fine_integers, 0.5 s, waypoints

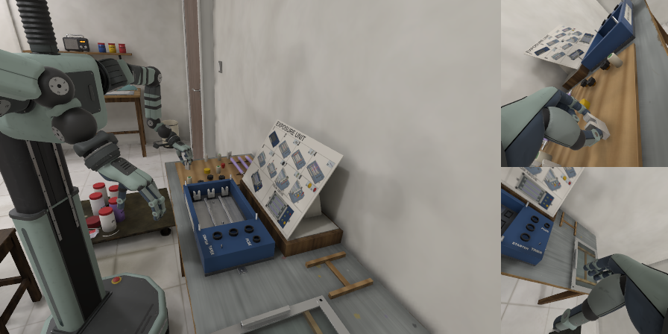R 442 -249 1059, 0 0 -100, 100 1 0, 81, tips 13 -8 104, 18 87 105, 3 87 105, -11 87 102. L 244 451 843, 31 -11 -95, -89 32 -33, 14, tips 13 -20 105, 13 -57 106, 5 -36 62, -8 -34 56. Base. Camera 741 -670 1376, -14 90 -42, 98 17 4
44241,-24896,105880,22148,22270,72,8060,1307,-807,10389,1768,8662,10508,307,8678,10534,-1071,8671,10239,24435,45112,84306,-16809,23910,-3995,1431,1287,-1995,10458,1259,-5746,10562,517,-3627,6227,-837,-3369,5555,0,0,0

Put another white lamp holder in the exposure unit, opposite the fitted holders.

44237,-24884,105883,22144,22268,71,8060,1300,-816,10386,1772,8666,10539,314,8782,10527,-1066,8658,10228,24378,45070,86064,-16810,23913,-3992,0,1384,-3451,10052,1433,-4371,10210,522,-3636,5709,-836,-3375,5135,-5,9,-5
